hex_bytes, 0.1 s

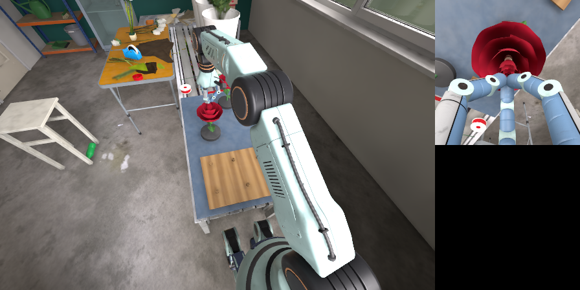R -40 480 593, 0 100 0, -97 0 -25, 0, tips 0 -10 145, 6 3 145, -7 3 145. Base. Camera 742, 0 82 57, 100 0 0

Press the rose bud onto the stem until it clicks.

8028027DF800800800FFF800800800800800800800800800800800800
